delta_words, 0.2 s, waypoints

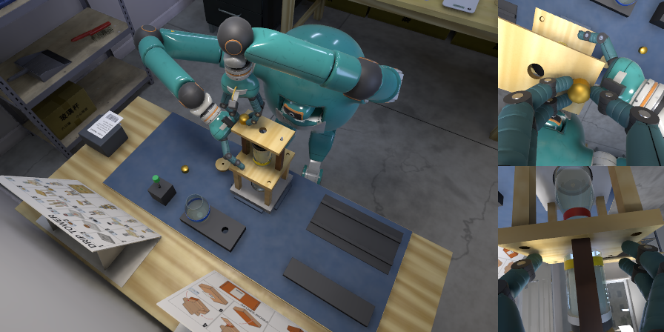R -16 752 523, 68 63 -38, 53 -7 84, 92, tips 0 -55 145, 12 54 146, -12 54 146. L -31 608 535, 2 100 -1, -97 2 25, 18, tips 0 18 145, 12 -17 146, -12 -17 146. Base. Camera 943, -2 85 53, 100 3 0

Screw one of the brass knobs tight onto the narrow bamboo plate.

R down 8 away 1 tipaway 1 close 1t500500500i500499500m500500500 L down 1 cw 29 close 15t500483493i500515494m500515494 B500500500
